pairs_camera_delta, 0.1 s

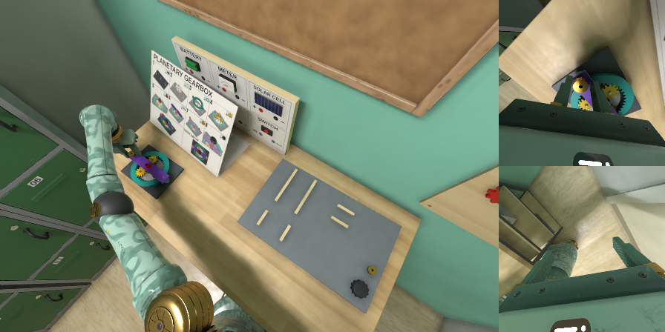R 521 660 306, 4 45 89, 46 78 -41, 110. L -446 -46 848, 4 46 89, 100 -10 0, 35. Camera 776, -4 -45 -89

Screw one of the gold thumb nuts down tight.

R: position x=+0 y=+0 z=+0 | L: position x=+0 y=+1 z=+0 rotation rx=-0.1 ry=+0.1 rz=+0.0
